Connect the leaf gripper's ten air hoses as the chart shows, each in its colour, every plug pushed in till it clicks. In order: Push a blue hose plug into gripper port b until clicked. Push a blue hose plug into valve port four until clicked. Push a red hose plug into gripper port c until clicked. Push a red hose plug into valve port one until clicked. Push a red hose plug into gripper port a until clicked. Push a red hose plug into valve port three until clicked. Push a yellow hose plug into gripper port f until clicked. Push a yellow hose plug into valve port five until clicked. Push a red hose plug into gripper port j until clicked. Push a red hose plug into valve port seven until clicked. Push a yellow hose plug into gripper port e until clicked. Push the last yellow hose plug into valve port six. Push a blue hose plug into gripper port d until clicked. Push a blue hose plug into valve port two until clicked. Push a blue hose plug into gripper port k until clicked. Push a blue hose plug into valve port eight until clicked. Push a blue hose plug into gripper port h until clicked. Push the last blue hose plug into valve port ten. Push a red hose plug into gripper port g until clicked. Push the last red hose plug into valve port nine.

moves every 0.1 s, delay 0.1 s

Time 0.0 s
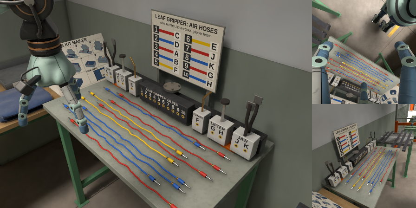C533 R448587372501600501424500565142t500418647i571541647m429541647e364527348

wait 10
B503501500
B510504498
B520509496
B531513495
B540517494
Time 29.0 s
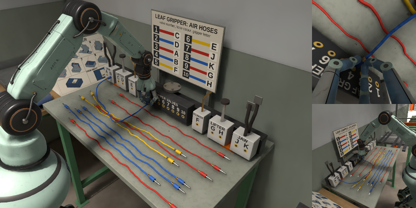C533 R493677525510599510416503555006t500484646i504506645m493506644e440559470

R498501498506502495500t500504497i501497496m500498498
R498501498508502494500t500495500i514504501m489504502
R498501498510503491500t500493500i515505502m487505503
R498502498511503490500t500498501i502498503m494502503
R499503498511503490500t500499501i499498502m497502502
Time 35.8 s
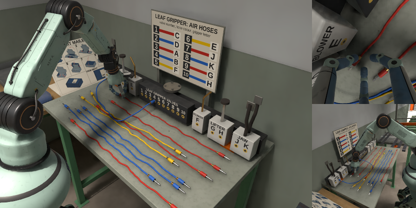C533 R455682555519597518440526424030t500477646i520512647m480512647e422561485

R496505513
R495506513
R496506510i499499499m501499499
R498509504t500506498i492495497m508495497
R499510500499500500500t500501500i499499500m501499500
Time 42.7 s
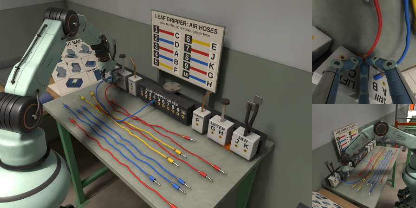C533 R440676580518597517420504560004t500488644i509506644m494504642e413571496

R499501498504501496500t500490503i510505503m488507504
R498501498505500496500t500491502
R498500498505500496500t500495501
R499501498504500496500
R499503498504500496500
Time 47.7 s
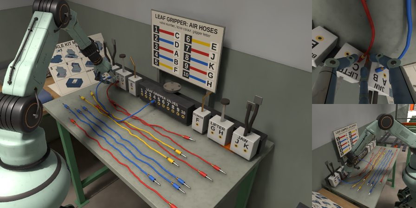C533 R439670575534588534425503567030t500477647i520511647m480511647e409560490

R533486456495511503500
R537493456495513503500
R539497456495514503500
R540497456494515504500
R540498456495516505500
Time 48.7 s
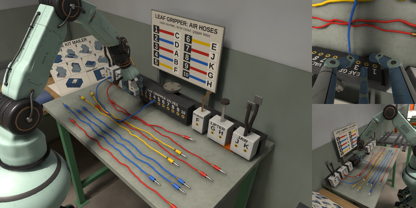C533 R480665527527596503468506595030t500477647i520511647m480511647e425549470

R540501457499518506500
R540502457500518506500
R541503457501518506500
R540504458502517506500
R541505457502517505500
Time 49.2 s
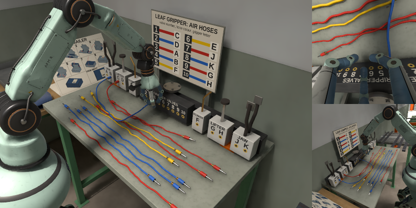C533 R502666503515599497501503600030t500477647i520511647m480511647e438551462

R540507457502516505500
R539511457503515505500
R538515459503514504500
R532522465502512504500
R525528472501509504500
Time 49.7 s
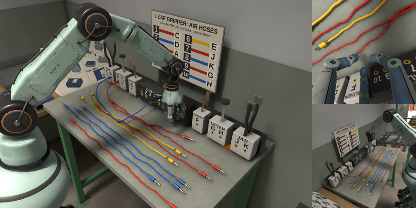C533 R523672480504600499528499596030t500477647i520511647m480511647e453559453

R516527481501506503500
R510521488500503502500
R504511495
R501504499
hold
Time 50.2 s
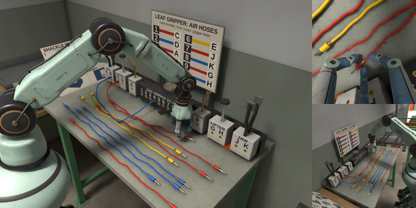C533 R529682473499600500536500593030t500477647i520511647m480511647e463569450

hold
R508501500500502500500
R516503499500503499500
R516505499500502499500
R512506499500502500500t500502499i498499499m501500500
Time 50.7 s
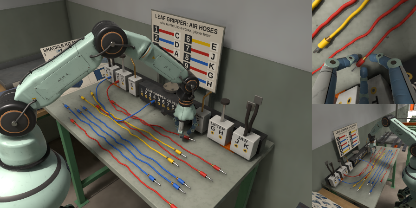C533 R534683472500600500538500592030t500477647i520511647m480511647e465571450

R506508500t500506498i493496497m506497498
R502510500t500504500i496498500m504498500
R500509500t500505498i493496497m507496497
R500507500t500500501i501501501m501500501
R500504500t500506498i493496497m506496497
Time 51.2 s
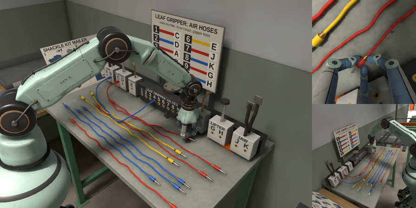C533 R536688472500600500539500592017t500482646i514508645m486508645e468576450

Rt500510496i489493494m511493494
Rt500515492i482489489m518489489
Rt500519490i481488487m518488488
Rt500519489i484487488m512489491
Rt500520489
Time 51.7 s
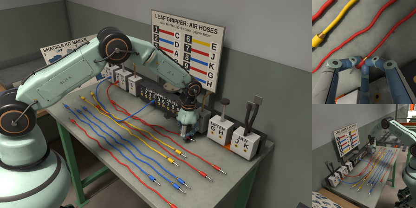C533 R536688472500600500539500592007t500484645i507507643m494507642e468577450

Ri485486488m510488491
Ri486486488
hold
Rt500520489i486485489m510487492
hold
Ri487484488m509486492
hold
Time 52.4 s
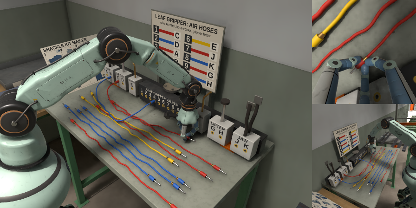C533 R536688472500600500539500592007t500484645i507507643m494506642e468576450

R500502500
hold
R500499500i487484488m507486492
R497486500501500499500
R493469500501499497500t500519490i491485491m504488495
R487454501501496496500t500516492i496488495m499490498
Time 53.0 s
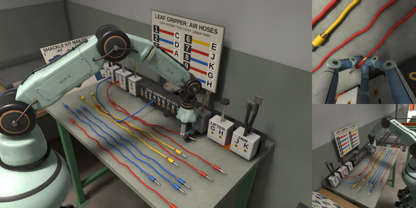C533 R535684473501600501539499592007t500484645i507506643m494506642e467574450

R482447502501494497500t500517491
R473448504500491498500t500519489i494487493m500490497
R464455507500489499500t500522487i492485491m503488495
R456463511499487500500t500524486i490484490m505487494
R451469513499485501500t500524485i489483489m506486493
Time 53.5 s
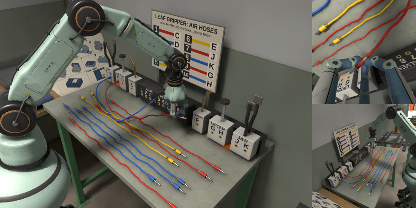C533 R521658475507600503525496597007t500484645i507506643m493506643e450553447

R448475514499483501500t500523487
R446479515499481501500t500522487m505486493
R445482516499480502500
R444484517499479502500
R445488519499478502500
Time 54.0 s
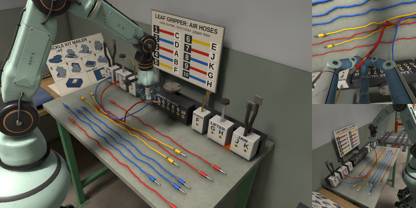C533 R492646483506600503491498600007t500484645i507505643m493505643e427538444

R446492523499476502500i491483490m504486494
R450498530499475502500
R455505536499474503500
R467516542499476504500
R480526546498478504500i492483490m503486495
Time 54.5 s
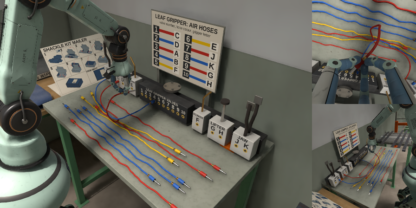C533 R465645498502600502448499585007t500484645i507505643m493505643e415533443

R494534547498481503500
R503539547499484502500
R509539546500487502500
R511539544500488501500
R513536540501491499500
